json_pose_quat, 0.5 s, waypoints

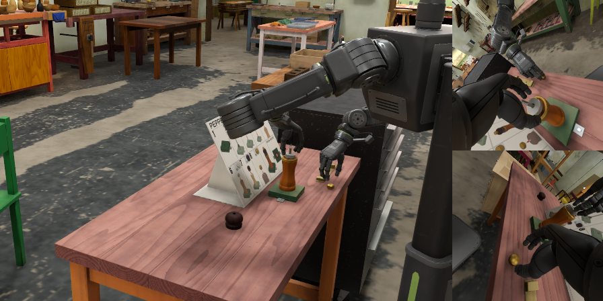R 355 -55 52, 0 0 -100, -2 100 0, 39, tips 12 13 104, 20 65 106, 5 65 105, -8 34 55, -18 33 50. L 395 105 154, 0 0 -100, -2 100 0, 43, tips 12 -11 104, 20 -67 105, 5 -67 105, -8 -34 55, -18 -33 49. Base. Camera -707 1139 690, 77 -54 -34, -57 -82 4
{"right": {"position": [0.355, -0.055, 0.052], "rotation": [0.001, 0.012, -1.000, 0.000], "gripper": 0.039, "thumb": [0.012, 0.013, 0.104], "index": [0.020, 0.065, 0.106], "middle": [0.005, 0.065, 0.105], "ring": [-0.008, 0.034, 0.055], "little": [-0.018, 0.033, 0.050]}, "left": {"position": [0.395, 0.105, 0.154], "rotation": [0.002, -0.009, 1.000, 0.002], "gripper": 0.043, "thumb": [0.012, -0.011, 0.104], "index": [0.020, -0.067, 0.105], "middle": [0.005, -0.067, 0.105], "ring": [-0.008, -0.034, 0.055], "little": [-0.018, -0.033, 0.049]}, "base": [0.000, 0.000, 0.000]}

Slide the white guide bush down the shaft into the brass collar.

{"right": {"thumb": [0.012, 0.014, 0.104], "index": [0.021, 0.065, 0.105], "ring": [-0.008, 0.034, 0.056]}, "left": {"position": [0.395, 0.104, 0.158], "rotation": [0.001, -0.009, 1.000, 0.002], "gripper": 0.028, "thumb": [0.012, -0.021, 0.104], "index": [0.020, -0.058, 0.105], "middle": [0.005, -0.058, 0.105], "ring": [-0.008, -0.034, 0.056], "little": [-0.018, -0.033, 0.050]}}
